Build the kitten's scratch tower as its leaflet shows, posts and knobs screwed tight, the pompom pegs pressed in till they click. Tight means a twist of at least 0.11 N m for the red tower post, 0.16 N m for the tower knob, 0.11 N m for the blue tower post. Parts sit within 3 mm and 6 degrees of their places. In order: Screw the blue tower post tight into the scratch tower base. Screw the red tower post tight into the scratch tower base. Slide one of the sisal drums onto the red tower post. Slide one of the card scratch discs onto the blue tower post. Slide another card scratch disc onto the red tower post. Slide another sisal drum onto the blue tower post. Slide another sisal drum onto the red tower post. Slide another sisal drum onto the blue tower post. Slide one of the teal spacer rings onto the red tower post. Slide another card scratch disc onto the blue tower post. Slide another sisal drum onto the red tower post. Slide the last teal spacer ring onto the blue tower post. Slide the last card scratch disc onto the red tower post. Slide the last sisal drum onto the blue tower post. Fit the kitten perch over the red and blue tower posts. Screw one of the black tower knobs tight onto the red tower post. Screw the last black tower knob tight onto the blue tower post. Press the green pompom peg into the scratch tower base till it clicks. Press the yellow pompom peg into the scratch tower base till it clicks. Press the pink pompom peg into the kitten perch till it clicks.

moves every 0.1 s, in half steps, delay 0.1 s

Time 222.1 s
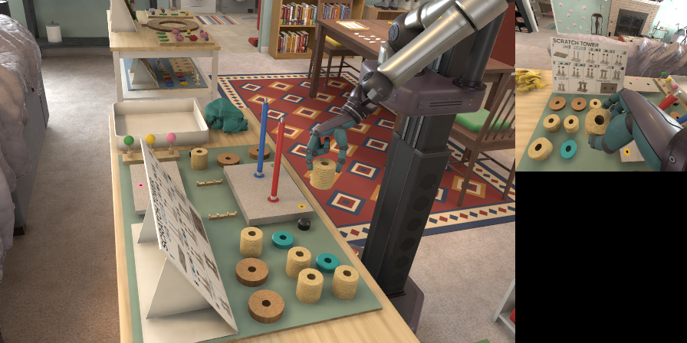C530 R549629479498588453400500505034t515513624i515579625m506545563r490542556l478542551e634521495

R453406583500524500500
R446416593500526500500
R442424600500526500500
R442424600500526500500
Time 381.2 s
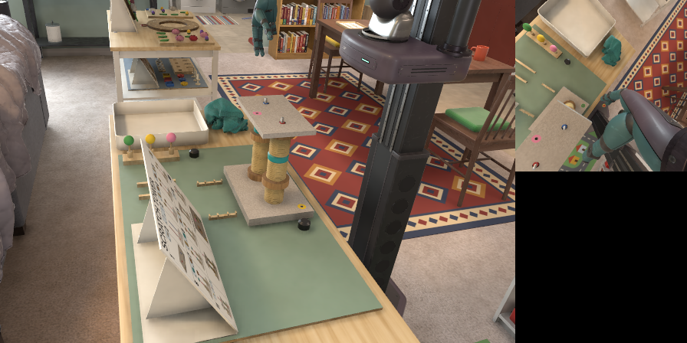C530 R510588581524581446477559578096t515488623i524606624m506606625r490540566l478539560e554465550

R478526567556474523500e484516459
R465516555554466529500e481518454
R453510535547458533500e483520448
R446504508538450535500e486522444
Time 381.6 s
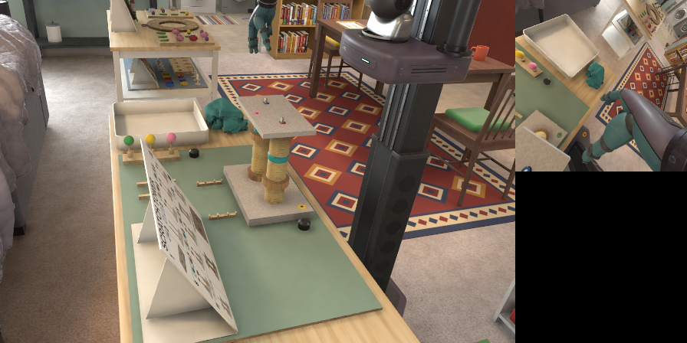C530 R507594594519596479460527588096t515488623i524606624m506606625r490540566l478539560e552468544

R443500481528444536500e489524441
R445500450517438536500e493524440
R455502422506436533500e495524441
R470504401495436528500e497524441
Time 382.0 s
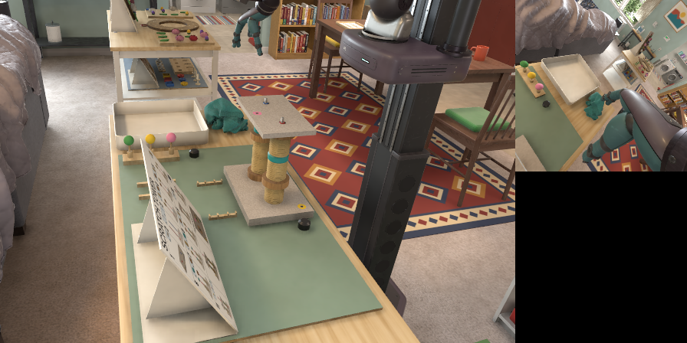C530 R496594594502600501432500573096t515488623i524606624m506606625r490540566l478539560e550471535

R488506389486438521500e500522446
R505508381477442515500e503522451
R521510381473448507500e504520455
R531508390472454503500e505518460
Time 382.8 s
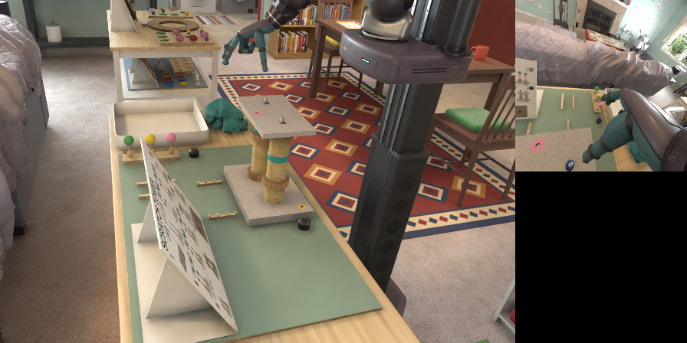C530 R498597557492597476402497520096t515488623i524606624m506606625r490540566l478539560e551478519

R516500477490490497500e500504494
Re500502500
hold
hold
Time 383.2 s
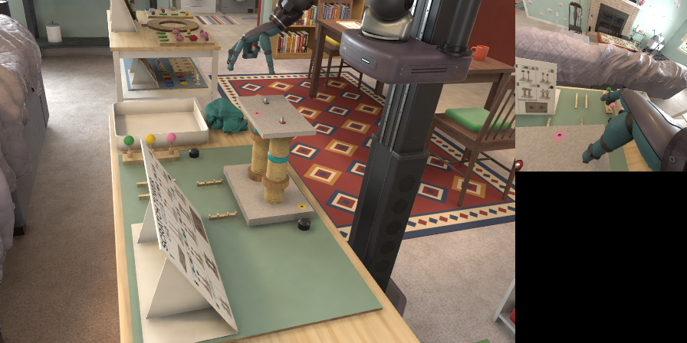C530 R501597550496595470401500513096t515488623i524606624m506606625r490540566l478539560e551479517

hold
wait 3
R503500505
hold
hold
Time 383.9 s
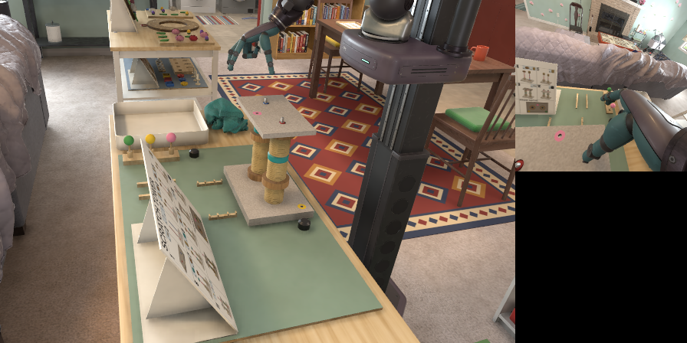C530 R501597551496595469401500513096t515488623i524606624m506606625r490540566l478539560e551479517

hold
R486516515504492501500t500504501i500494501m500496500
R469536531506484502500t500511501i500485501m500488500
R446562548512474503500t500512501i500485501m500488500
R433576559512470503500t500513500i500488500m500488500
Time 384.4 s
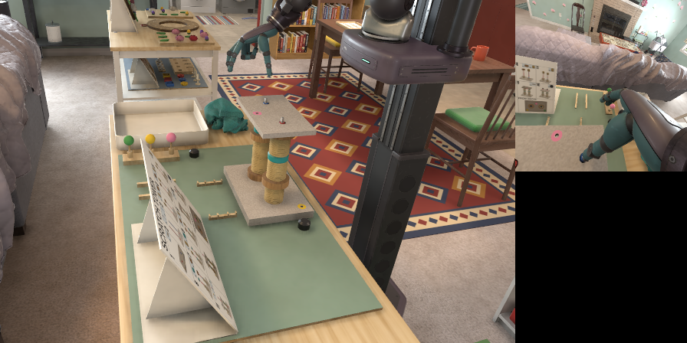C530 R500599552497596471400500509093t515492624i524599625m506601625r490540566l478539560e546483517

R427586563514466504500t500512500i500488500m500488500e381616528
R429588566513464506500t500513500i500488500m500488500e391618537
R429588566515462506500t500512500i500495500m500488500e406618543
R429588566515462506500t500505500i500495500m500495500e418612551
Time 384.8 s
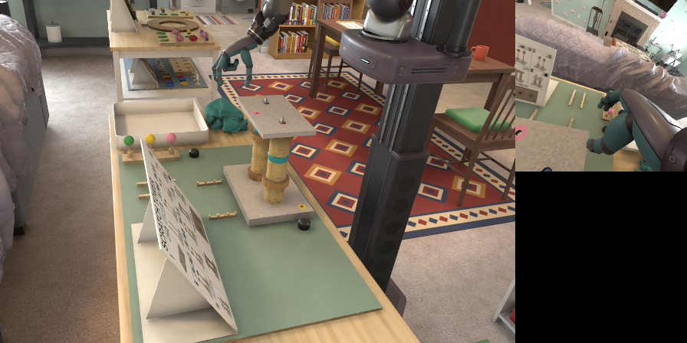C530 R487613563500598478401498489060t515508624i524582625m506585625r490540566l478539560e526501522

R427588565515464506500t500503500m500496500e432608554
R427588565515464506500i500498500e441606557
R427588565515464506500t500511498i499494499m500493498r500500498l501500498e451604561
R427586565515464504500t500504500i499497500m500497500r499500500l501500500e458604563
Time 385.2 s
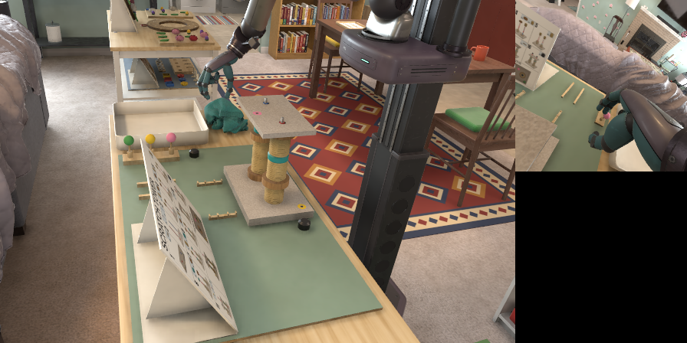C530 R474629574501599487406497467048t515515624i524577625m506578625r490540566l478539560e513520531

R429588564515462504500t499500500i500501500m500501500r500500501e466608565
R433592559515460506500t500495501m500503501
R443604549513468506500
R457614538509480505500
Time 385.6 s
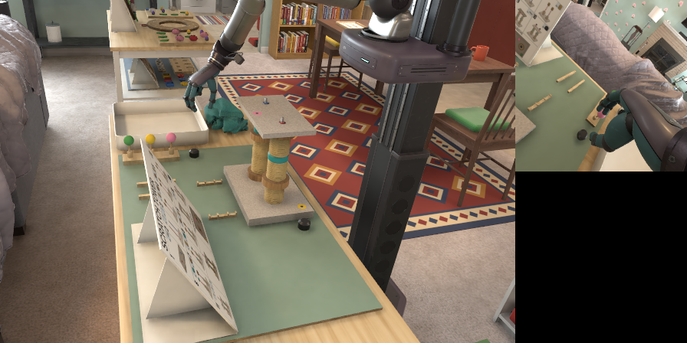C530 R462645585502600496416499446044t515518624i524577625m506577625r490540566l479539560e507538542

R475622522
R489620511
R499600502
R502572501
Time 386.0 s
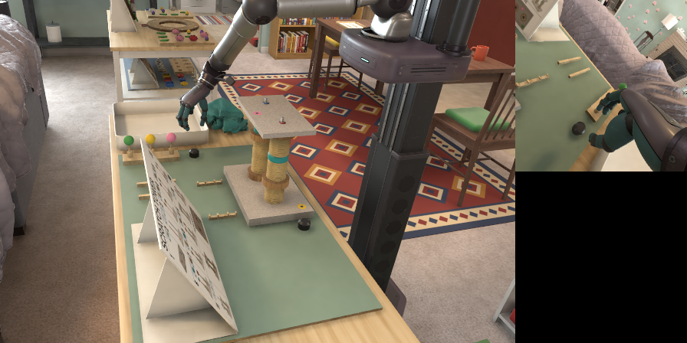C530 R456665591501600500421500439046t515516624i524577625m506577625r490540566l479539560e506555553

R502542501
R500522500
R502510501e502514499
hold
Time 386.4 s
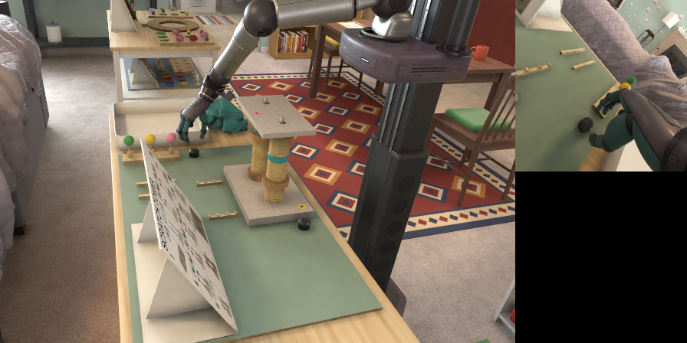C530 R456675591500600500421500439046t515516624i524577625m506577625r490540566l479539560e507563556

hold
hold
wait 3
R501500498
R501500496
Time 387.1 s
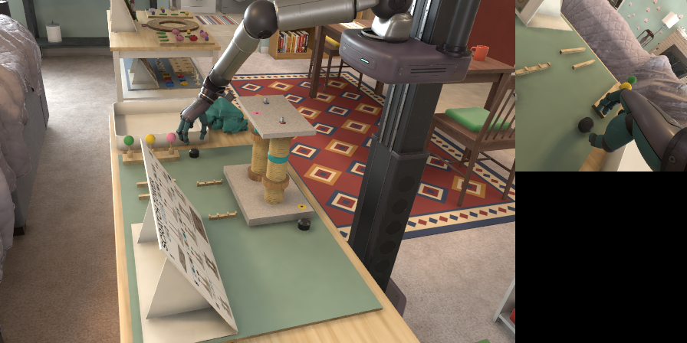C530 R456676591500600500421500439046t515516624i524577625m506577625r490540566l479539560e507564555

hold
R502498499
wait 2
R502518499
R501536496
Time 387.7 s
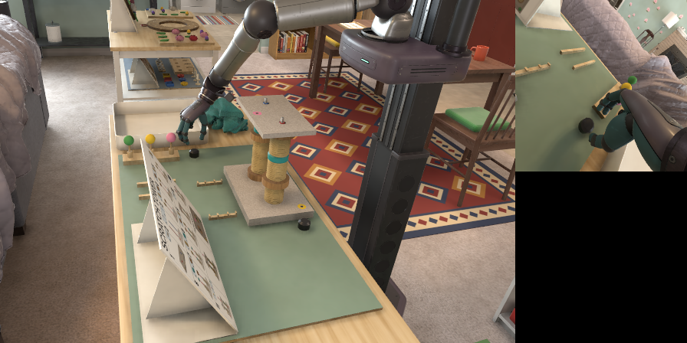C530 R456676590500600500421500439046t515516624i524577625m506577625r490540566l479539560e507564555

R501554496
R499556498t500506500i500495500m500495500
R501554498
R501544498t500506500i500495500m500495500
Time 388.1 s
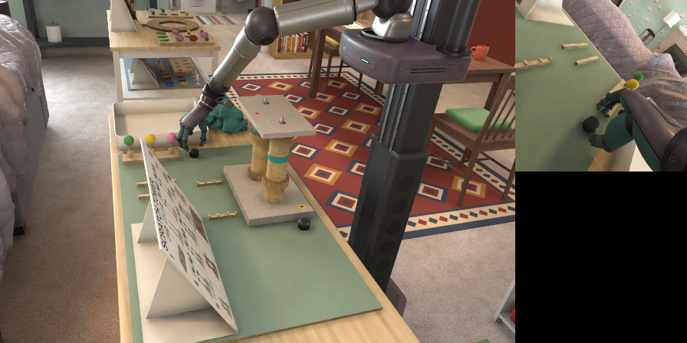C530 R455684590500600500421500439045t515517624i524577625m506577625r490540566l479539560e509570558

R502526499t500505500i500495500m500495500
R502512499t500499500i500495500m500495500
Ri500495500m500495500
Ri500499500m500495500
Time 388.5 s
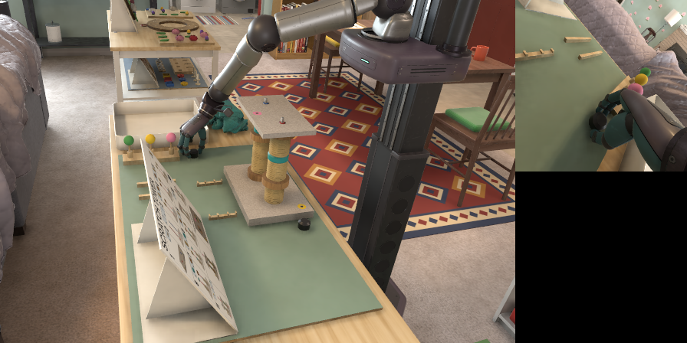C530 R455689590500600500421500439032t515523625i524570625m506570625r490540566l479539560e510574560

Ri500501500m500495500
Rt500502500i500499500m500499500
Rt500507499i500496500m500498499r500500499l500500499
R502498501500498500500t500508499r500500497l500500497
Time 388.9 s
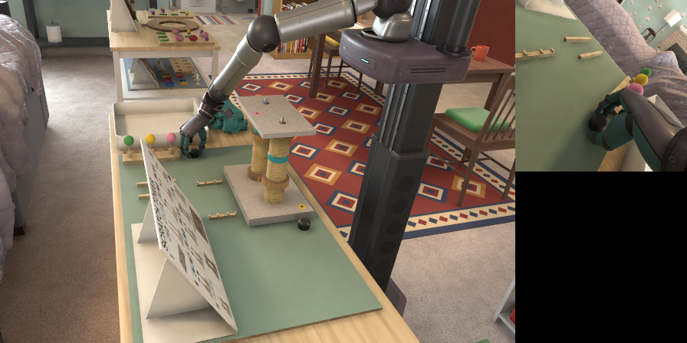C530 R455690590500600500421500439032t515520625i524569625m506566626r490540566l479539560e510574560

Rt500508499i499496499m500497499
Rt500508499i499496499m500496499r500500497
R502494501t501510498i499495498m500495498r500500497l501500498
R502472501r500500497l501501498
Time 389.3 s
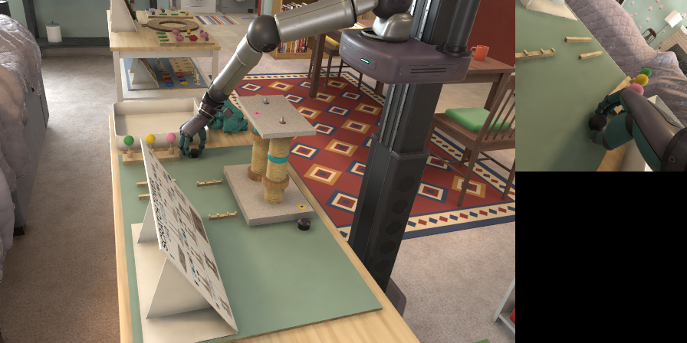C530 R455690590500600500421500438030t515522625i524567626m506566626r490540563l479539557e510574561

R502442501r500500497l501501498
R501406498r500500497l500500498
R502382499e479414453
R502370499t501510498i499495499r500501497l500500498
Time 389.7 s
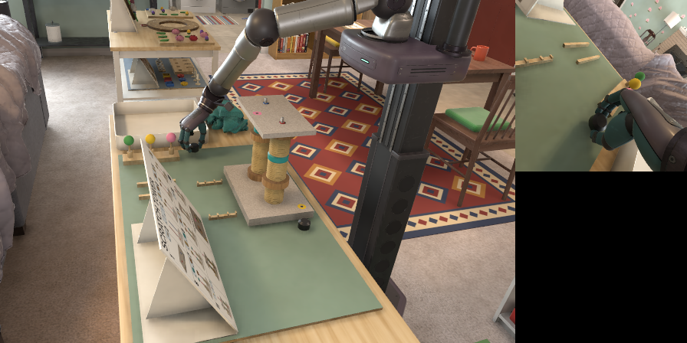C530 R455682590500600500421500439029t515522624i524567625m506566625r490540560l479540554e508568558

R502366501t501512498i499494499m500495498l500501498
R500364500t501513497m500494498
R502364501t501514497i499493499r499501499l500501499
R502364501l500501499e503410464
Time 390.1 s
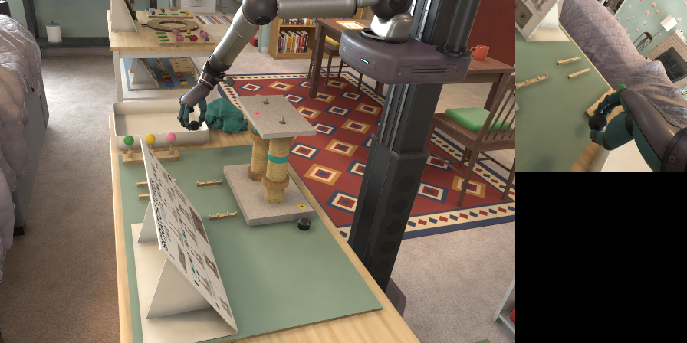C530 R455659590499600500421500438029t515522624i524567625m506566625r491541557l479541552e506551550

R502366499i499493498r499501499
R505366495r500502499
R511370490500496500500
R527390476500478500500
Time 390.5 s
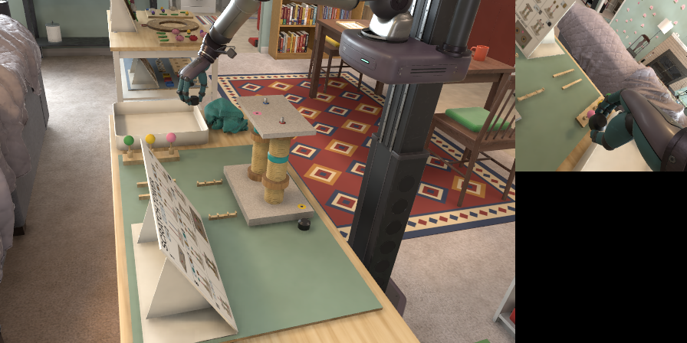C530 R455636589499600500421500439028t515523624i524567625m506566625r490542556l478542551e507536544

R541416461500456500500
R559446443501432498500e512476472
R568466431501418498500e511490466
R576478423499412498500e511500459
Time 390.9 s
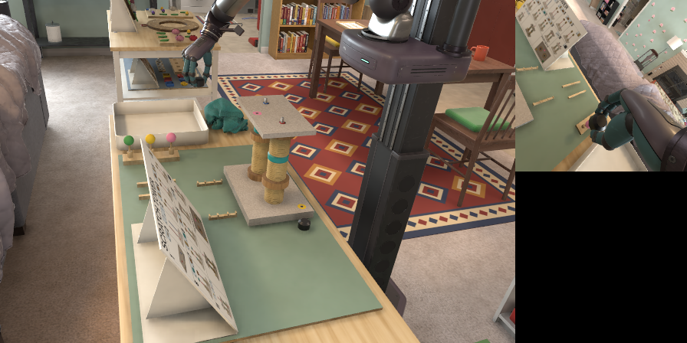C530 R461620584499600501436500424028t515523624i524567625m506566625r490543556l478542551e509525539

R579484420498410499500
R581484420498408499500
R582486418500408500500
R582484418501408498500
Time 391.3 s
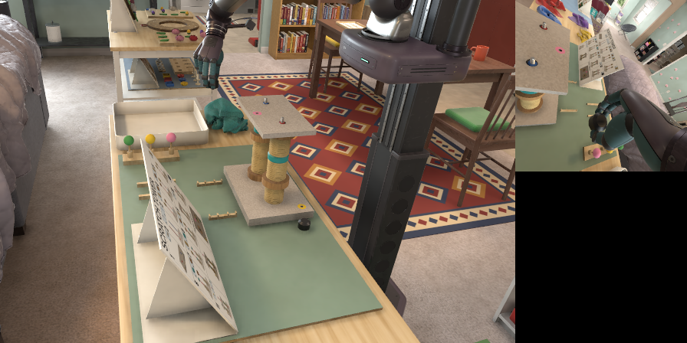C530 R474617570499600500482500402028t515523624i524567625m506566625r490543556l478542551e512523531

R582486418501408498500
R581484420499408498500
R581486420499410498500e556470424
R581484420499410498500e563464426
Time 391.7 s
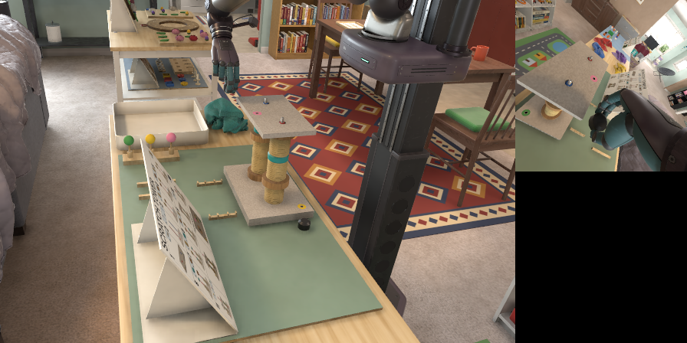C530 R488614556499600500535501407028t515523624i524567625m506566625r490543556l478542551e519522518

R582486418501408498500
R582484418500408500500
R582486418500408500500
R581484420501408498500
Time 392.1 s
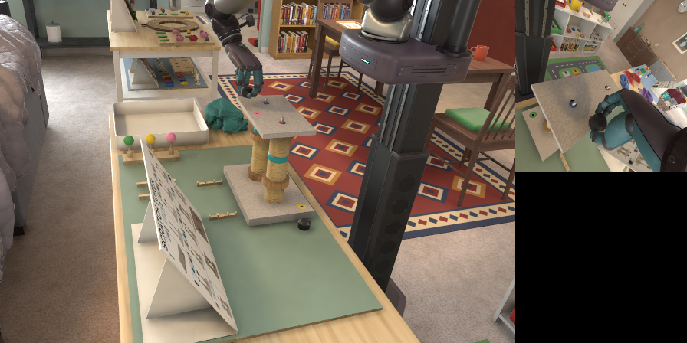C530 R501611542499600500578501438028t515523624i524567625m506566625r490543556l478542551e531515504

R581486420501408498500
R581484422501410498500e625478428
R576486425500414500500
R561486442500430500500
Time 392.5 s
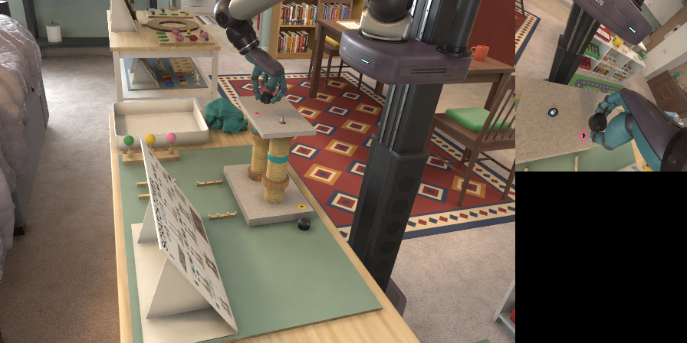C530 R515609528500600500599500487028t515523624i524567625m506566625r490543556l478542551e551511490

R544490458501450498500
R527494478501470498500
R514498487501484498500t500511498i499494499
R507498496t500509499i499495499m500496499
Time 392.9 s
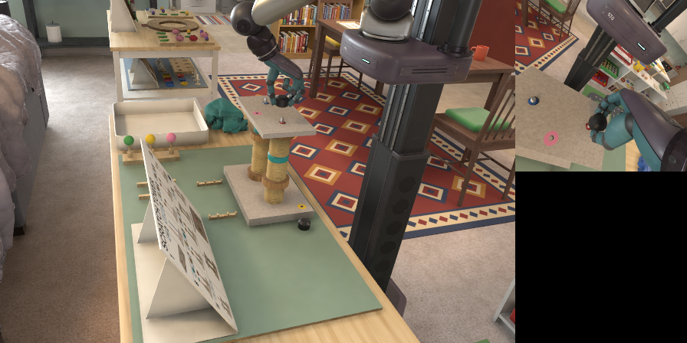C530 R524607519500600500598500522028t515523624i524567625m506566625r490543556l478542551e566508484

R504498499
R504498501500498500500t500510498
hold
hold
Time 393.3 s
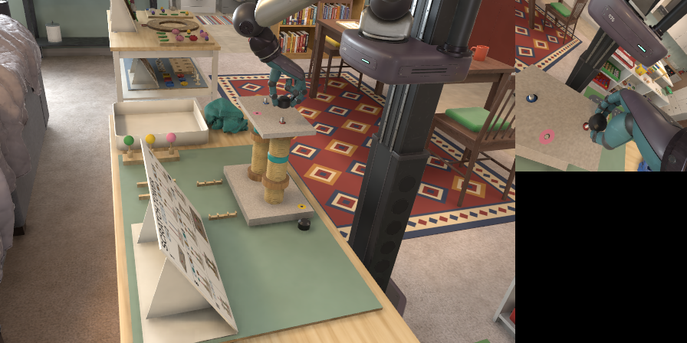C530 R525607518500600500597500525029t515522625i524567626m506566626r490543556l478542551e567507484

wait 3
R501498504
R500500506
hold
Rt502509498
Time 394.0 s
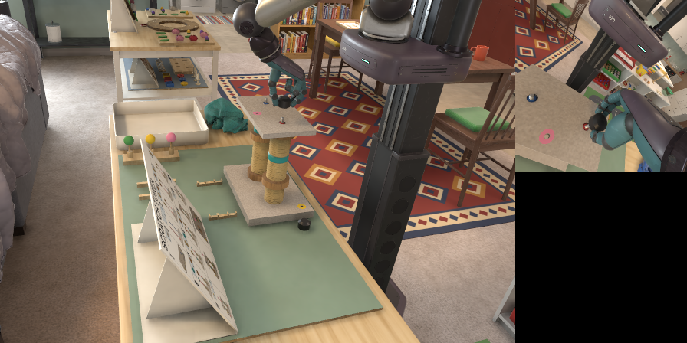C530 R525607519500600500597500526029t515522624i524567626m506566626r490543556l478542551e568507484

hold
hold
R504514501
R504532501
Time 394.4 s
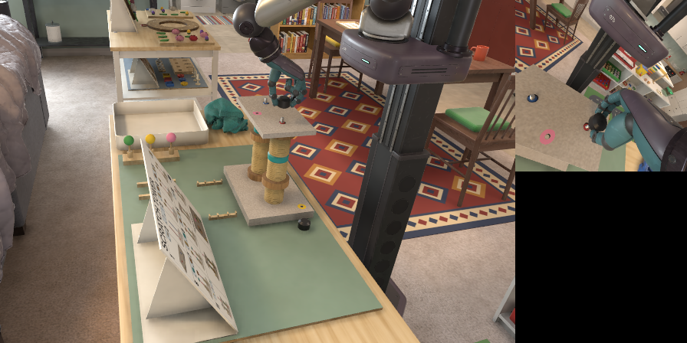C530 R525607519500600500597500526029t516522624i524567626m506566626r490543556l478542551e567508484

R504540501
R504536501
R503522503
hold
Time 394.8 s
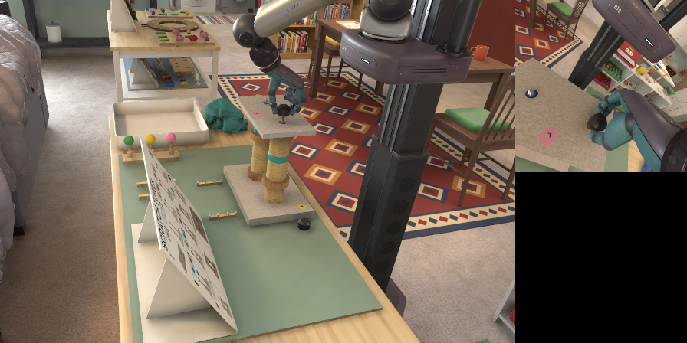C530 R525613518500600500597499526029t516522624i524567626m506566626r490543556l478542551e566511483

R501502502498500501500
hold
hold
hold
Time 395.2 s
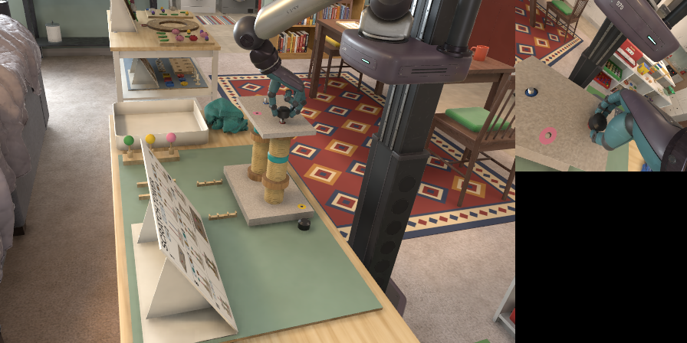C530 R525614518500600500597500526029t516522624i524567626m506566626r490543556l478542551e565512483

hold
R499500504502500501500
hold
R499502504
R501504502
R501506502
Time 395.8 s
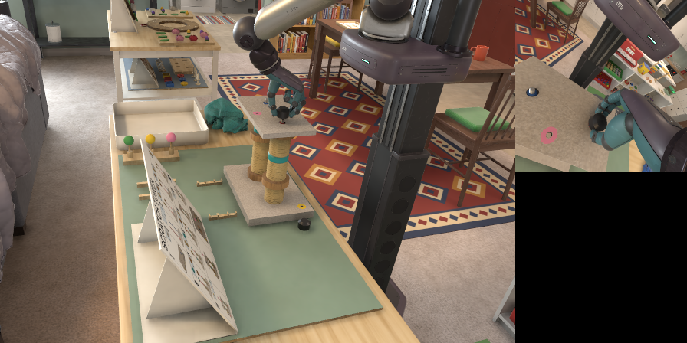C530 R525615518500600500597500526029t516522624i524567626m506566626r490543556l478542551e565512483

R501506502t500509498
R501504502
R501504502
R501504504
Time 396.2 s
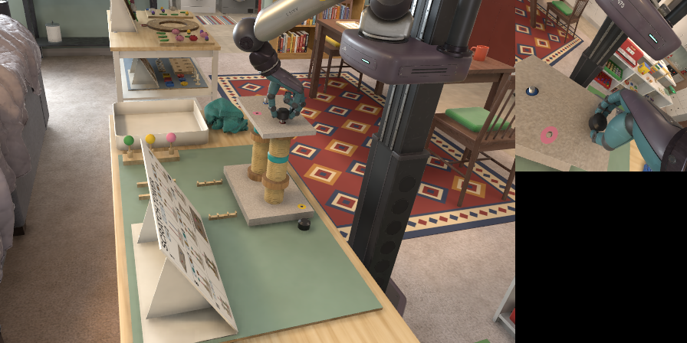C530 R525616518500600500597500526029t515522624i524567626m506566626r490543556l478542551e565513482

R501504504
R501504504
R501504502
hold
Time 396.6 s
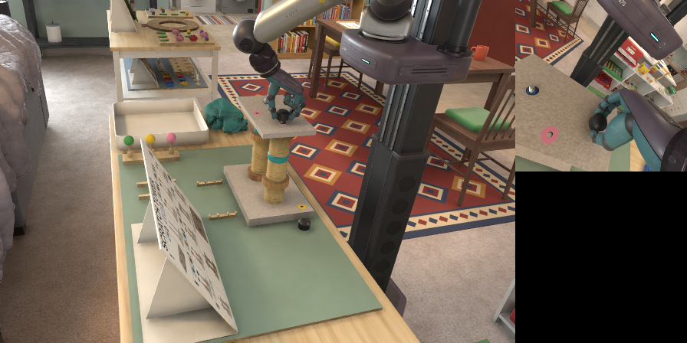C530 R525617518500600500597500526029t515522624i524567626m506566626r490543556l478542551e565513482

hold
hold
R501498502500546500500t501511498i500494498m500495498
R499498502500592500500t501513498i500493498m500494498e446498523
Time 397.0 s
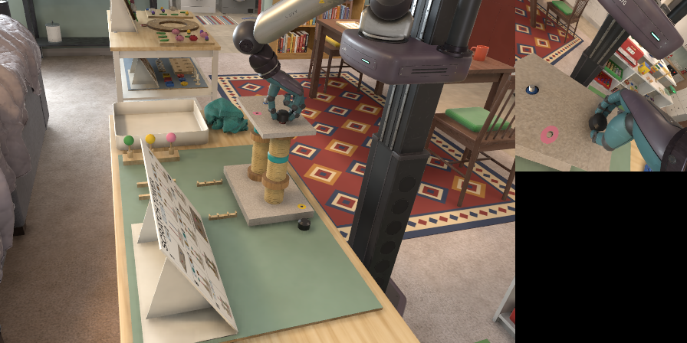C530 R525617518500600501597500526029t515522624i524567626m506566626r490543556l478542551e565513482

R499498504498628499500
R497498503498638499500t501516497i499493498m500493497
R499498502498640499500t502517496i498492498m500492497e451478535
R499498502498642499500t504518495i498491497m499490496
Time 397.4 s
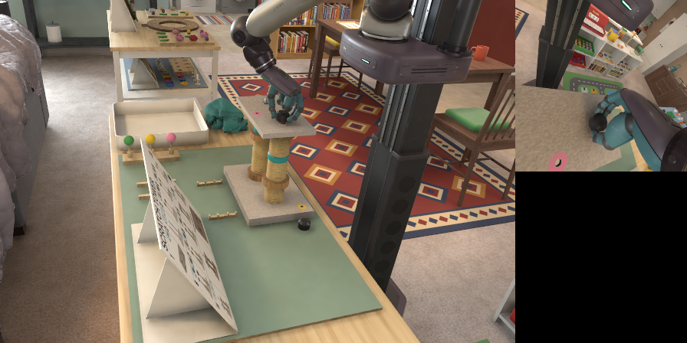C530 R525617518500600501594500465028t514523624i525566625m506566626r490543556l478542551e555512487

R499498504500640500500
R499498504499640502500e494464523
R499496504499640502500t503518496i498490498
R498496506499642502500e527460509
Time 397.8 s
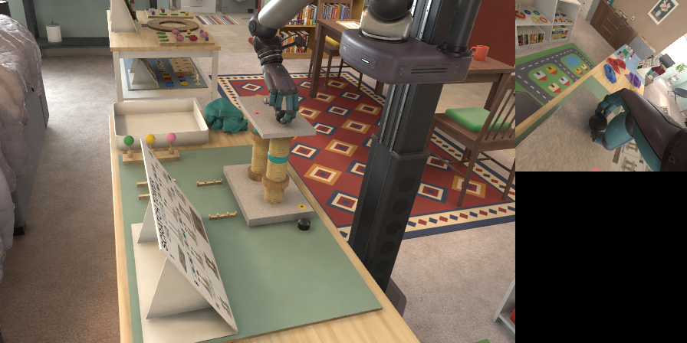C530 R524617518501600500538500407028t515523624i524567625m505566625r490543556l478542551e550507492

R500496506499640502500
R500498506500640500500e564458492
R500498506499638502500
R500498506499640502500e610456482
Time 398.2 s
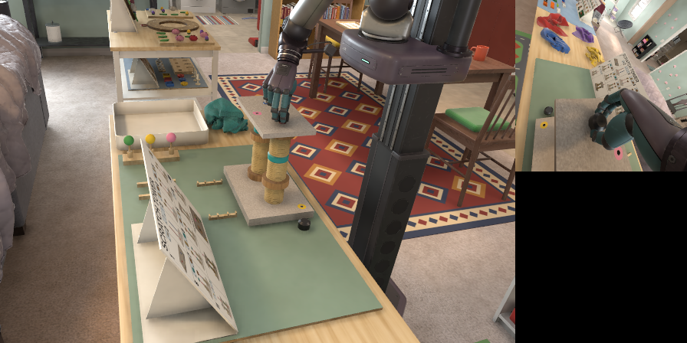C530 R524617518500600500457500410028t516523624i524567626m505565625r490543556l478542551e556500493

R500498506501640502500
R502496507501640502500t501519495m501493497e649466486
R502496507499640502500
R502498507499640502500
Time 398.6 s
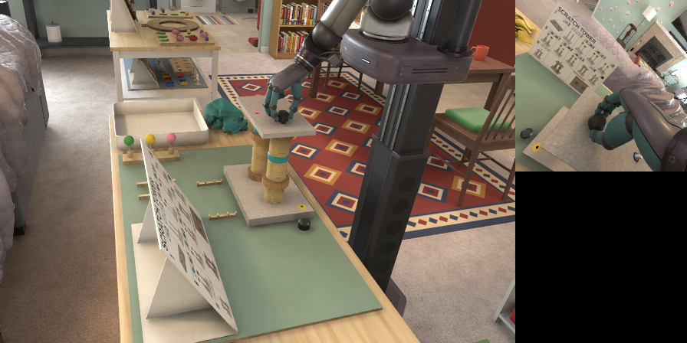C530 R524617519500600500404500471028t516523625i524566626m505564625r490543556l478542551e576492491

R505498505500640500500
R505498503500640500500e631572460
R506498502500640500500
R504498501502638501500
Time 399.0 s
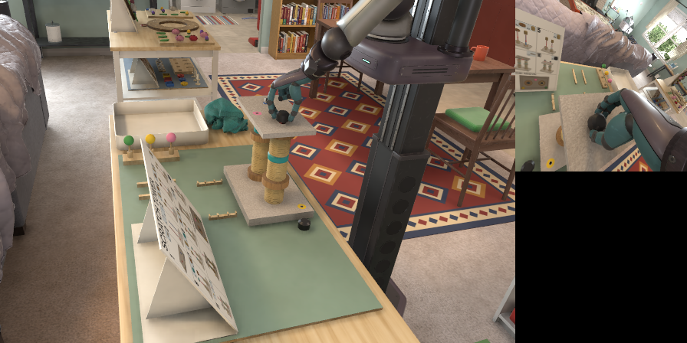C530 R524617519500600499414500551028t516522624i524566626m506564625r490543556l478542551e599496486

R504498501502638501500
R502498501501638498500
R502498501501640498500
R499498502501640498500
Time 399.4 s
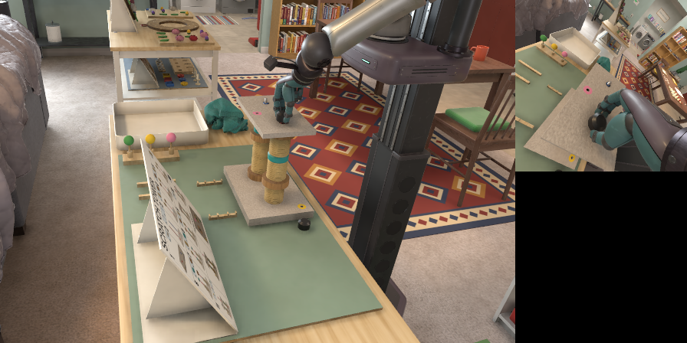C530 R525617519499600500480500598028t516522624i524566626m506564625r490543556l478542551e602511479

R499498502501638498500
R499498502499638498500
R499498502499638498500
R499498502499632498500e385510521
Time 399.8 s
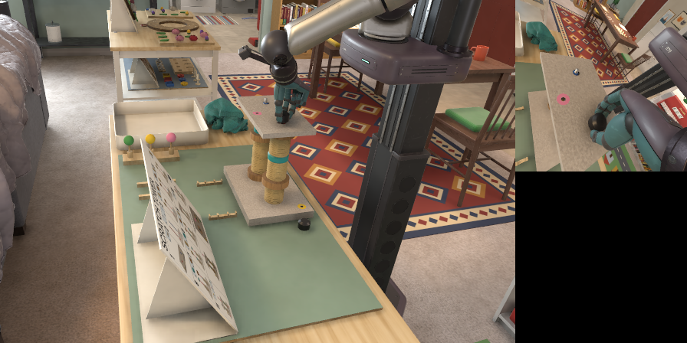C530 R525617519499600501558500581028t515523624i524566626m506565625r490543556l478542551e583516477

R497498503498594499500
R499498504498550499500t501515497i499493498m500495499
Rt501505499i500498499m500498499
Rt501499500i500501500m500501500
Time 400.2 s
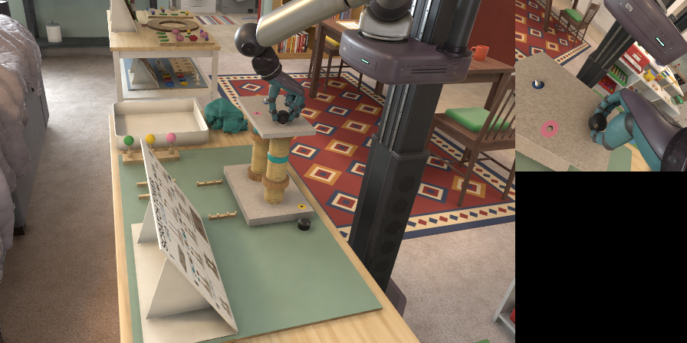C530 R525617518500600501594500533028t514523624i524566626m506565625r490543556l478542551e568517480

Rt501497500i500503500m500503500
R499498504500492500500t501495500i499505500m500505500
R501500504500454500500t501492500i499511500m500511500r500498504l501498502
R501500504500410500500t500496500i499508500m500508500r500499503l501498505
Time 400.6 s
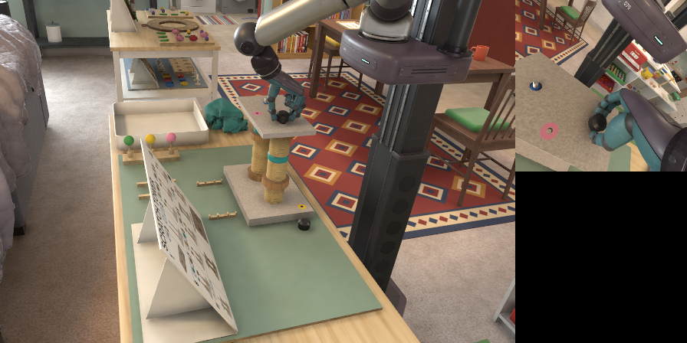C530 R525617518500600500595500533034t515520624i525569626m506568625r490543556l478542551e568517480

R503500505500376500500t500499500i500504500r500498507l500499504e605496478
R503498505500362500500t500502500r500500504l500499503
R501498504500360500500r500500504
R498498506502360501500r500500502l500500502
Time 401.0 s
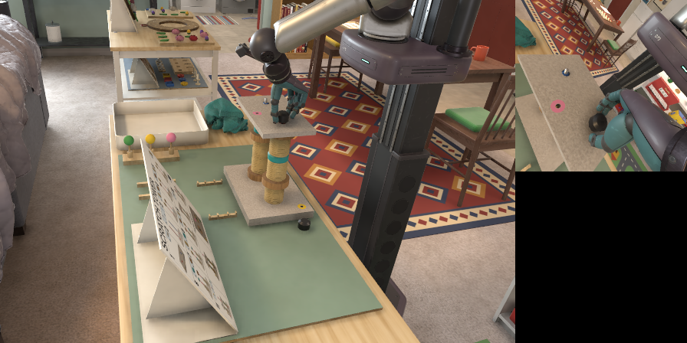C530 R525618519500600500559500581046t515516624i524577626m506576625r490541562l478540555e582516477

R498498506501360502500r500500502l500500502
R499498504501358502500r500500502
R499498504499358502500r500500502l500500502
R499498504499358502500r500499501l501500502
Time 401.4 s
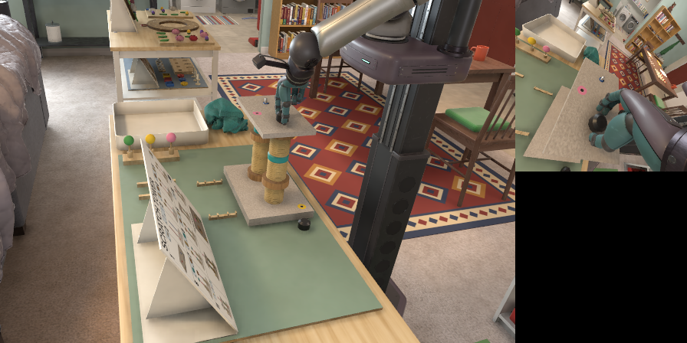C530 R525618519500600500480500598045t515517624i524577626m506576625r490541565l478539558e600510479

R497498503502360501500r500499501
R497498503501360502500
R497498503501360502500
R498498501499360502500e357450539
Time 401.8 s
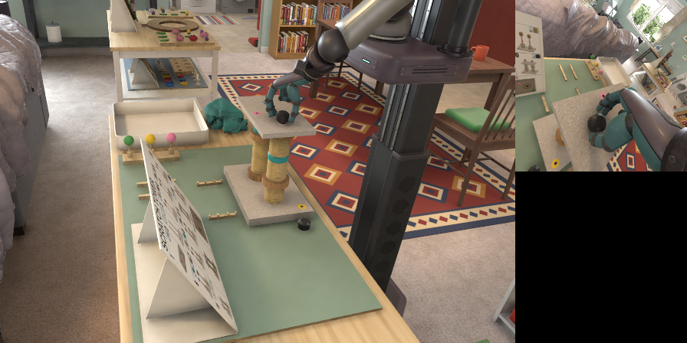C530 R524617520501600501414500552045t515517624i524577626m506576625r490540566l479539560e599497486

R501498498498360499500
R503498495496360499500e348506528
R505498495497360497500
R506500500497360497500e368538523
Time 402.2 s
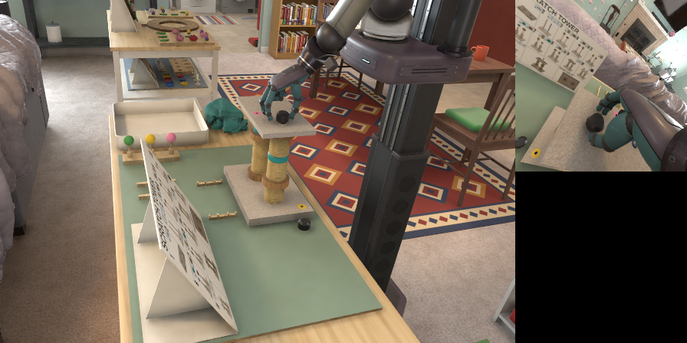C530 R523617519499600502404500472045t515517624i524577626m506576625r490540566l479539560e575491492

R506500502497360497500
R505500503497360497500e407546516
R505498503497360497500
R505498503499360498500e452546500
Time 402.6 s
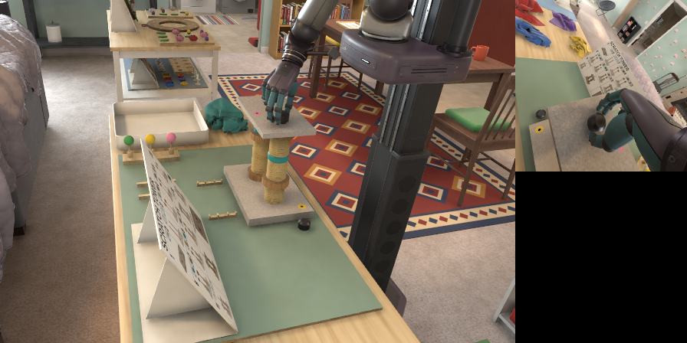C530 R523617518499600501456500410045t515517624i524577626m506576625r490540566l479539560e555497495

R505498505499360498500
R503500505501360498500
R503500505501360498500e500540477
R503500505501360498500
